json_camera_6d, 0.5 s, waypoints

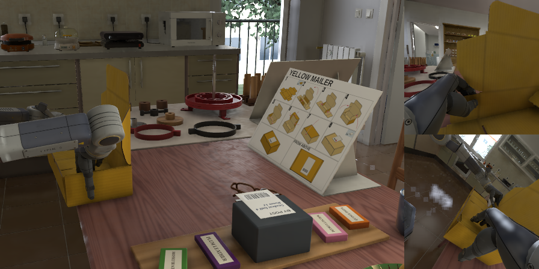R -280 116 1033, -11 88 45, -45 -45 77, 83, tips 15 0 126, 21 95 127, 4 102 126, -12 99 122, -27 98 106. L -292 25 1288, 65 71 -28, -76 58 -30, 0, tips 17 -41 123, 23 -56 126, 5 -51 124, -12 -49 122, -27 -50 109. Base. Camera 1219, 1 -96 -30
{"right": {"position": [-0.280, 0.116, 1.033], "rotation": [-0.887, 0.123, -0.445, -0.449, -0.450, 0.772], "gripper": 0.083, "thumb": [0.015, 0.000, 0.126], "index": [0.021, 0.095, 0.127], "middle": [0.004, 0.102, 0.126], "ring": [-0.012, 0.099, 0.122], "little": [-0.027, 0.098, 0.106]}, "left": {"position": [-0.292, 0.025, 1.288], "rotation": [0.056, -0.407, -0.912, -0.759, 0.576, -0.304], "gripper": 0.000, "thumb": [0.017, -0.041, 0.123], "index": [0.023, -0.056, 0.126], "middle": [0.005, -0.051, 0.124], "ring": [-0.012, -0.049, 0.122], "little": [-0.027, -0.050, 0.109]}, "base": [0.000, 0.000, 0.000]}

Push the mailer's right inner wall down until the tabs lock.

{"right": {"position": [-0.282, 0.120, 1.039], "rotation": [-0.887, 0.122, -0.445, -0.449, -0.450, 0.772], "gripper": 0.083, "thumb": [0.015, 0.000, 0.126], "index": [0.021, 0.099, 0.126], "middle": [0.004, 0.102, 0.125], "ring": [-0.012, 0.099, 0.122], "little": [-0.028, 0.099, 0.106]}, "left": {"position": [-0.292, 0.026, 1.289], "rotation": [0.055, -0.404, -0.913, -0.757, 0.579, -0.302], "gripper": 0.000, "thumb": [0.013, -0.065, 0.111], "index": [0.019, -0.035, 0.116], "middle": [0.005, -0.043, 0.119], "ring": [-0.012, -0.049, 0.122], "little": [-0.027, -0.051, 0.109]}, "base": [0.000, 0.000, 0.000]}
